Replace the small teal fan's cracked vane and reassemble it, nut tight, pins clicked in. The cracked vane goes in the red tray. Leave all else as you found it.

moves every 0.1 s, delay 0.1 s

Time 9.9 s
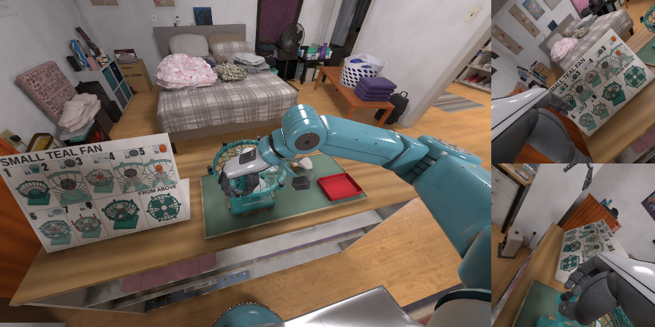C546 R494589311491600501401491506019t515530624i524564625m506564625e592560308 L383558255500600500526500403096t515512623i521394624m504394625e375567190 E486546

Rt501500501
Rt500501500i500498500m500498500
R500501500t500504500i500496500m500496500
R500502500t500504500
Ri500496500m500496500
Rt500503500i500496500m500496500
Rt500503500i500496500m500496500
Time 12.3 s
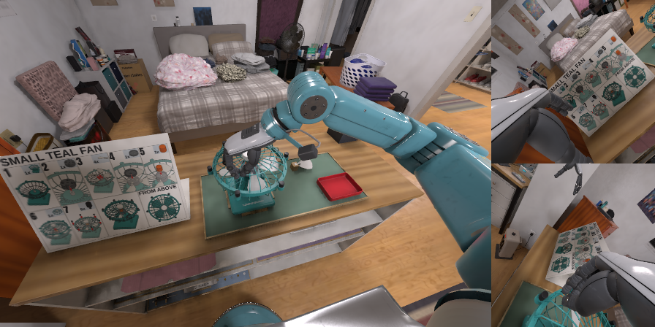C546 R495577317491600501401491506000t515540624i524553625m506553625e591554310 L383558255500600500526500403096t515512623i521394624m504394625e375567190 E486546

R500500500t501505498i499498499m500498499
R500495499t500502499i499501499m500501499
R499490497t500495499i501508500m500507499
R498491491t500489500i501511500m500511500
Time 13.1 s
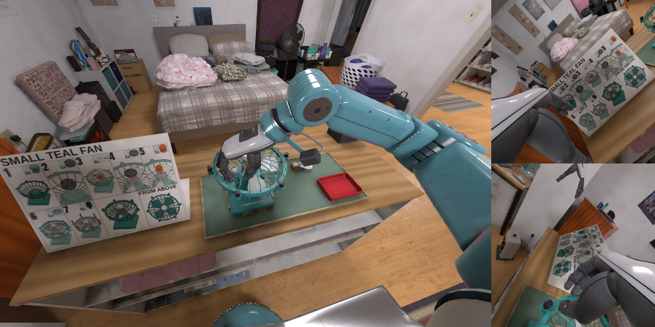C546 R494576311491600501401491506018t515530624i524564625m506564625e590553311 L383558255500600500526500403096t515512623i521394624m504394625e375567190 E486546

R499529498
R500527500
R500520500
R500511500
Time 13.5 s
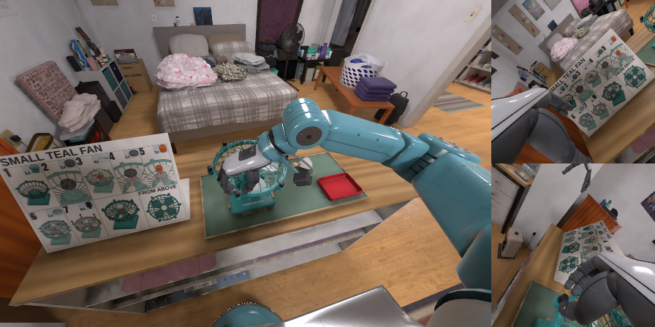C546 R494587310491600501401491506020t515530624i523564625m506564625e591559309 L383558255500600500526500403096t515512623i521394624m504394625e375567190 E486546

R500505500
hold
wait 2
Rt500504500i500497500m500496500
hold
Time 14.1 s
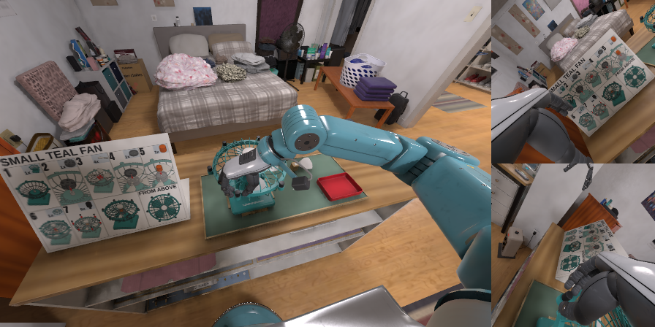C546 R494589311491600501401491506020t515530624i523564625m506564625e592560308 L383558255500600500526500403096t515512623i521394624m504394625e375567190 E486546

Ri500496500m500496500
Rt500503500i500496500m500496500
R500501500i500496500m500496500
Rt500503500i500496500m500496500
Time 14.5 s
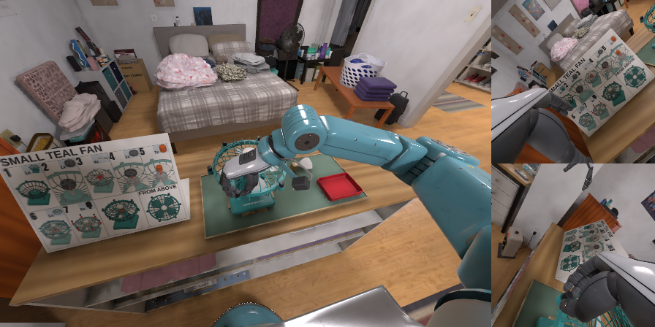C546 R494589311491600501401491506010t515534624i524560625m506559625e592560308 L383558255500600500526500403096t515512623i521394624m504394625e375567190 E486546

Ri500498500m500496500
Rt500501500i500500499m500499500
Rt501506498i499497499m500498498
Rt501512496i499495498m500495497
Rt501509497m500496498
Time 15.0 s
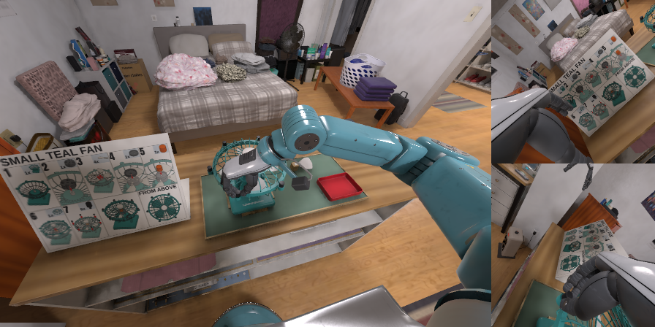C546 R494589311491600501401491506007t515536624i524558625m506557625e592560308 L383558255500600500526500403096t515512623i521394624m504394625e375567190 E486546

Rt501509497m500495498
R500496500
R500492500
R500485500t501510497i499494499m499494498
R500478499500499501500t501512496i499494498m499494497
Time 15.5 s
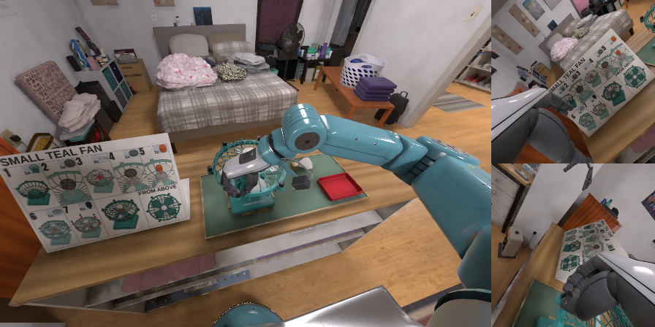C546 R494588311492600501401492506006t515536624i524558625m507557625e592560308 L383558255500600500526500403096t515512623i521394624m504394625e375567190 E486546

R501477502i499493498
R502478508t501514495m500493497
R503484518
R505492528
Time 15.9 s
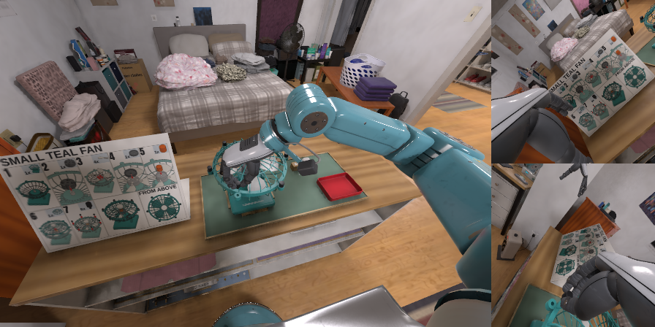C546 R494579312491600501401491505005t516536624i524557625m506556624e591556310 L383558255500600500526500403096t515512623i521394624m504394625e375567190 E486546

R508497535
R509499538
R507502531
R503505519
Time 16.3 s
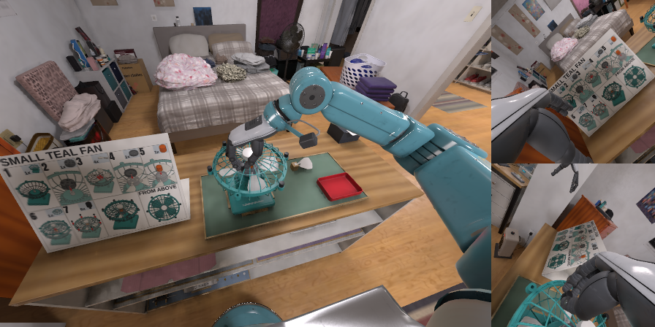C546 R497577326491600500401491505005t516537623i524557625m507556625e591555310 L383558255500600500526500403096t515512623i521394624m504394625e375567190 E486546

R501508508
R501511502e503501498
R501509500
R500504500
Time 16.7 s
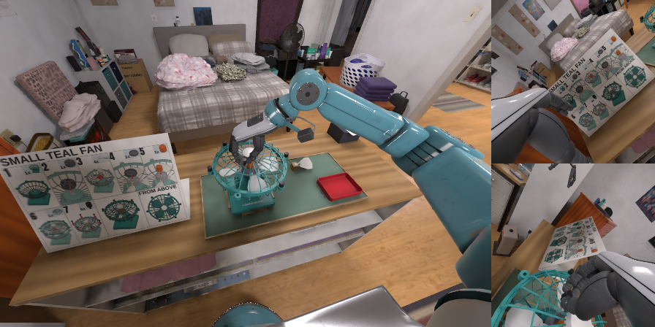C546 R498580331491600500401491505005t516537623i524557625m507556625e591556310 L383558255500600500526500403096t515512623i521394624m504394625e375567190 E486546

hold
hold
Rt501512496m499494497
Rt500505499i499497499m500497499
Rt500499500i500501500m500501500
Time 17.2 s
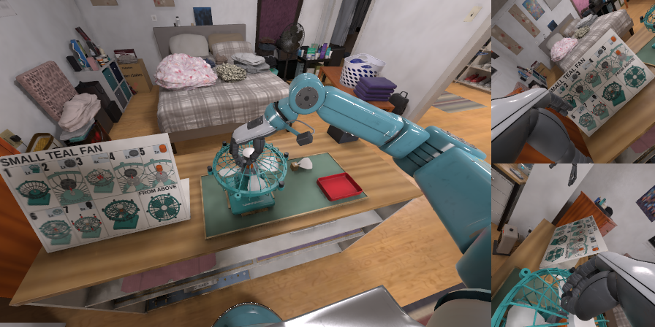C546 R498581331491600501401491505005t516537623i524557625m507556625e591556310 L383558255500600500526500403096t515512623i521394624m504394625e375567190 E486546

hold
Rt500499500i500502500m500502500
Rt500498500i500502500m500502500
Rt500496500i500504500m500504500
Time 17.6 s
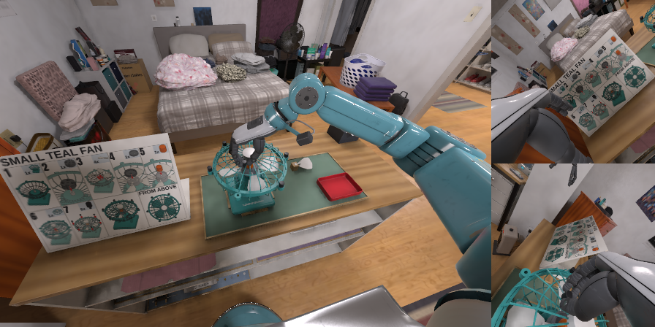C546 R498581331491600501401491505008t516535624i524559625m507557625e591556310 L383558255500600500526500403096t515512623i521394624m504394625e375567190 E486546

Ri500504500m500504500
Rm500505500
hold
Rt500499500
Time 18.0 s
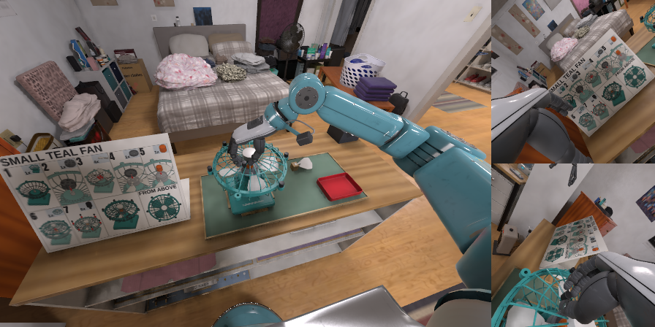C546 R498581331491600501401491505016t515531624i524563625m507562625e591556310 L383558255500600500526500403096t515512623i521394624m504394625e375567190 E486546

R500494500
R500485500
R501482503500501500500t500499501
R502485508500503500500
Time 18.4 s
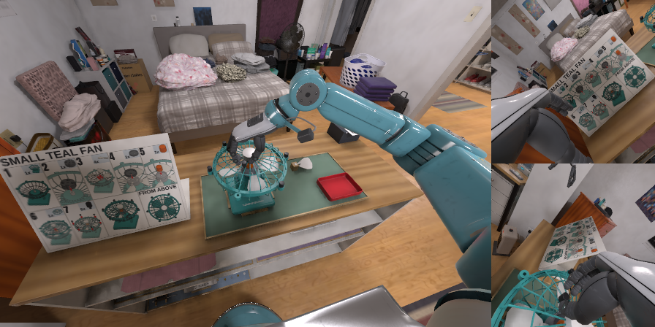C546 R498578331491600501401491505018t515530624i524564625m507564625e591555310 L383558255500600500526500403096t515512623i521394624m504394625e375567190 E486546

R506491517500505500500
R509497528500508500500
R513500540500512500500
R515500549500515500500
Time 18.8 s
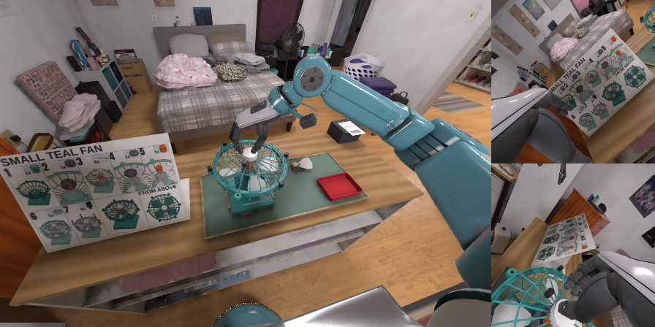C546 R500574338491600501401491512019t515530625i524564625m507564625e591552311 L383558255500600500526500403096t515512623i521394624m504394625e375567190 E486546

R517500553500516500500
R516500552500516500500
R514501545501514499500
R511502535501511499500
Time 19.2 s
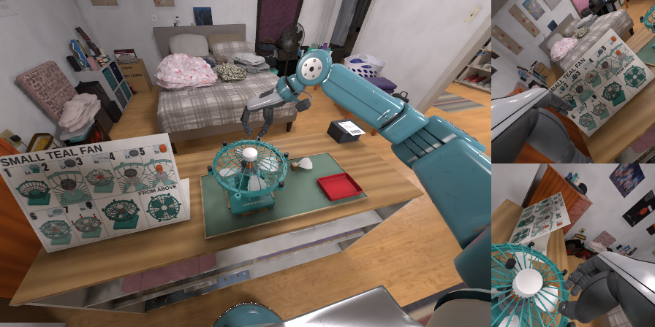C546 R507574359491600502406491534019t515530625i524564625m507564625e588551312 L383558255500600500526500403096t515512623i521394624m504394625e375567190 E486546

R508510523501508500500
R504518513501505500500e501504499
R502525506
R500526502
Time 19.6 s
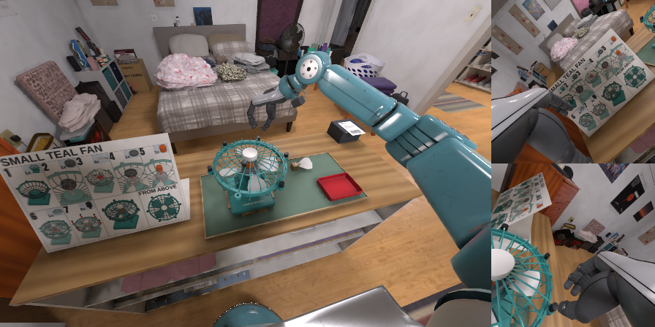C546 R510578370492600504411491545019t515530625i524564625m507564625e587552313 L383558255500600500526500403096t515512623i521394624m504394625e375567190 E486546

R500524500
R500519499
R500512500
hold
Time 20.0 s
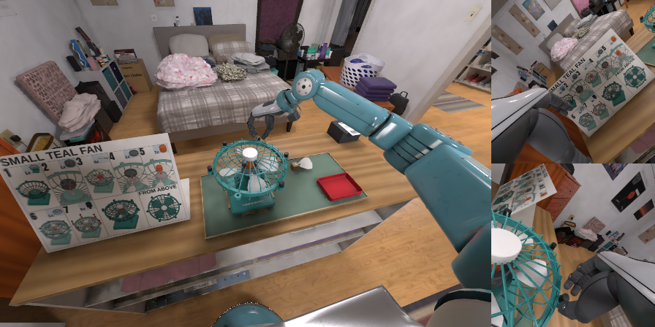C546 R510588370492600504411491545019t515530625i524564625m507564625e587556312 L383558255500600500526500403096t515512623i521394624m504394625e375567190 E486546

hold
hold
Rt500505500i499496500m500496500
R500500499t500506500i499495500m500495500
Rt500506500i500495500
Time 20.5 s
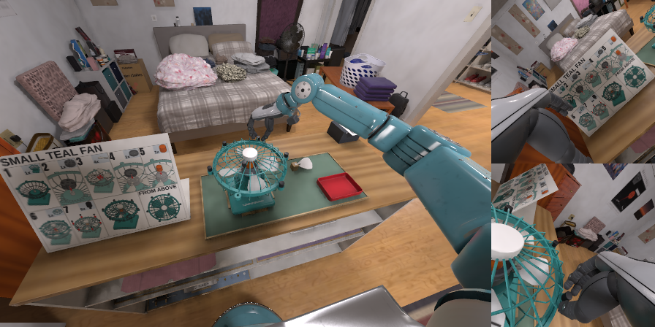C546 R510589371492600504411491545018t515530625i524563625m507563625e587556311 L383558255500600500526500403096t515512623i521394624m504394625e375567190 E486546

R500501500t500506500i500495500m500495500
Rt500506500i500495500m499500500
Rt500501500i500494500
Rt500506498i499498499m500497499
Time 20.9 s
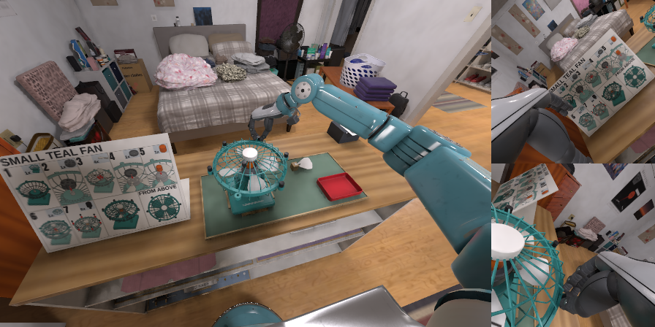C546 R510589370492600504411491545007t515536625i524557626m507559626e587556311 L383558255500600500526500403096t515512623i521394624m504394625e375567190 E486546

Rt501512496i499496498m500494498
Rt501514495i498496497
Ri499494498m500494498
R500499500
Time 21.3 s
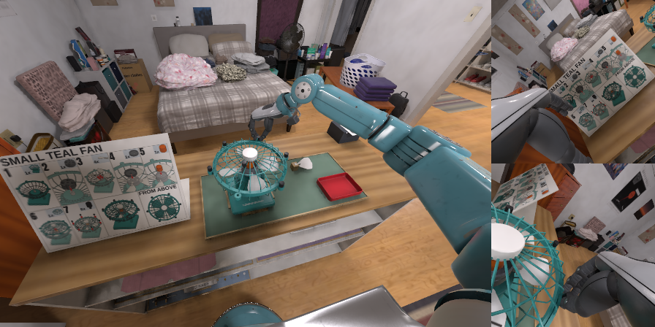C546 R510589370492600504411491545005t515537625i524556625m506558625e587557311 L383558255500600500526500403096t515512623i521394624m504394625e375567190 E486546

R500495500
R500489500m499493497
R500481500t501513496
R499475498t501514495i498493497m499491496
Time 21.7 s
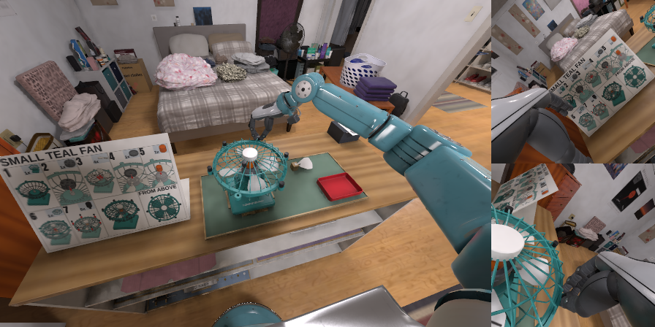C546 R510588370493600504411492545005t515538624i524556626m506559626e587556311 L383558255500600500526500403096t515512623i521394624m504394625e375567190 E486546

R499476494
R498482489t501508497m500497499
R496489478t500493502i500502501m501503502
R496496477t500498502i500498501m501499502
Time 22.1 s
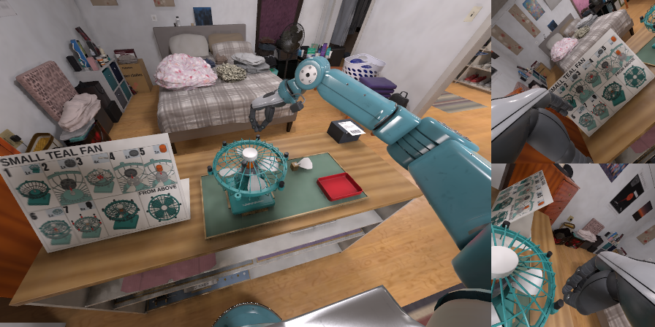C546 R510578368492600504411491545000t515546622i523553624m506553623e588552312 L383558255500600500526500403096t515512623i521394624m504394625e375567190 E486546

hold
R499500498t500499501i500498500m500501500
Rt500506498i499496499m500497499
Rt501513495i499494497m499494497
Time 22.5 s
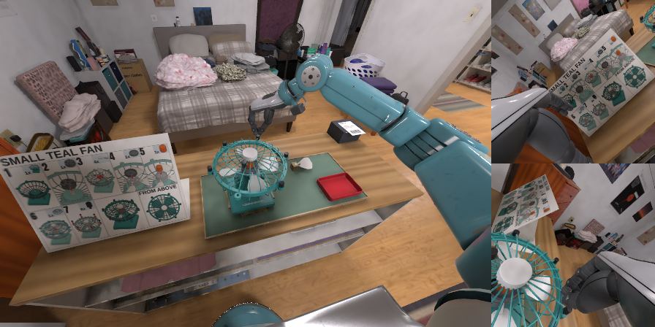C546 R509577362492600504411491545000t515542624i524553626m507553625e590552311 L383558255500600500526500403096t515512623i521394624m504394625e375567190 E486546

Rt502516494i498492497m499492497
R500498500t502512495i499494497m499494497
R500493501t501502498i499501499m500502499
R501490505t500490500i500509500m501510500
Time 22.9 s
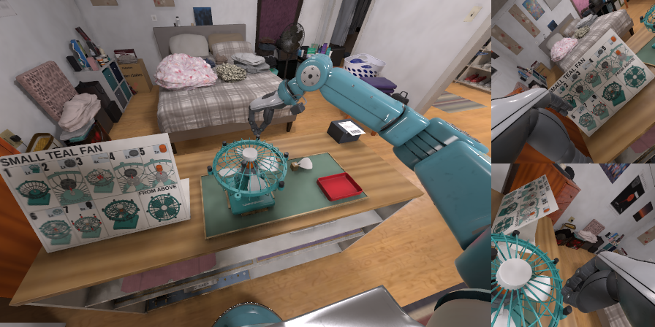C546 R509577362492600504411491545000t515545623i524552625m506551625e590552311 L383558255500600500526500403096t515512623i521394624m504394625e375567190 E486546

R502493511t499484501i501513501m500513501
R503499516t500486502i501510501m500510501
R504505518i500505500m500505501
R503511515
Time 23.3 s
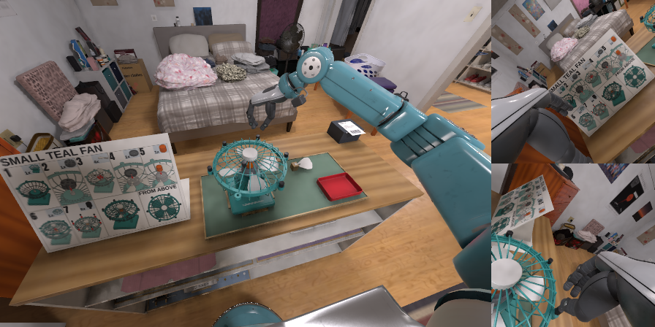C546 R509574366492600504411491545015t515532624i524563626m506563625e588551312 L383558255500600500526500403096t515512623i521394624m504394625e375567190 E486546

R502519508t500499500
R500524503
R500525501
R500522500
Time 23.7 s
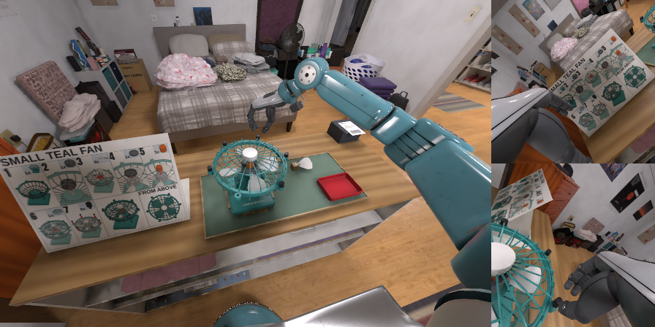C546 R510581370492600504411491545019t515530624i524564625m506564625e587554312 L383558255500600500526500403096t515512623i521394624m504394625e375567190 E486546

R500517500
R500511500
R500506500
hold
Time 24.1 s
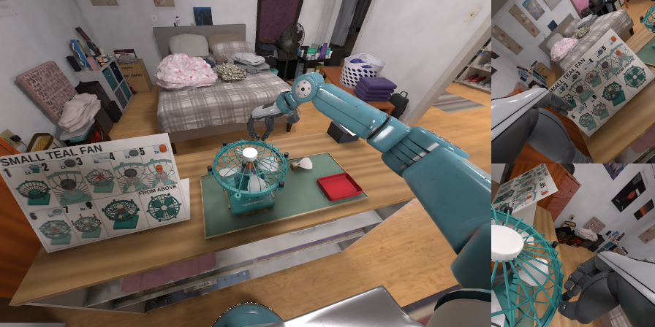C546 R510589370492600504411491545019t515530624i524564625m506564625e587557311 L383558255500600500526500403096t515512623i521394624m504394625e375567190 E486546

hold
Rt500503500i500499500m500497500
Rt500505500i500496500m500495500
Rt500505500m500495500
R501500500t500505500i500496500m500495500
